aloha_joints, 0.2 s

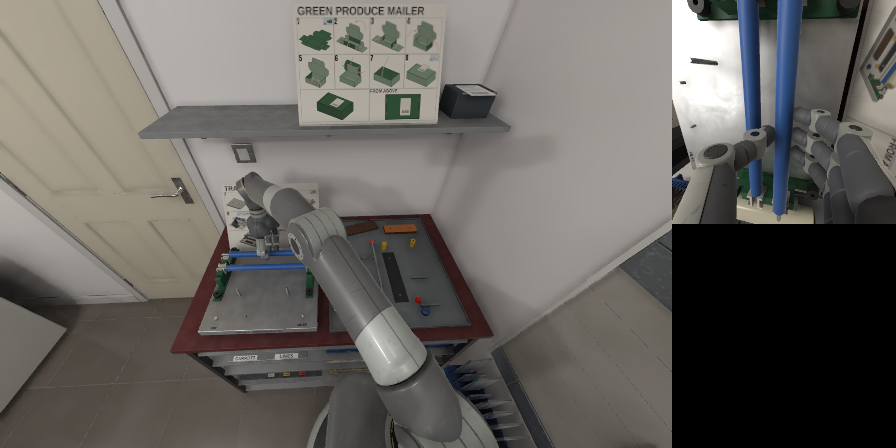R joints -40 62 5 47 -27 95 7, 563 495 115, -17 -2 -99, 98 13 -17, 18, tips 0 -22 175, 30 19 178, 0 19 178, -30 19 178. Torso joints 763. Base. Camera 22 165 816, 72 7 -69, 10 -99 0
[-0.703, 1.078, 0.088, 0.824, -0.475, 1.655, 0.116, 0.12, 0.000, -0.022, 0.175, 0.030, 0.019, 0.178, 0.000, 0.019, 0.178, -0.030, 0.019, 0.178, 0.763, 0.000, 0.000, 0.000]

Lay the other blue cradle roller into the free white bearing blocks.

[-0.700, 1.073, 0.092, 0.836, -0.468, 1.640, 0.119, 0.02, 0.000, -0.004, 0.168, 0.030, 0.010, 0.175, 0.000, 0.007, 0.174, -0.030, 0.010, 0.174, 0.763, 0.000, 0.000, 0.000]
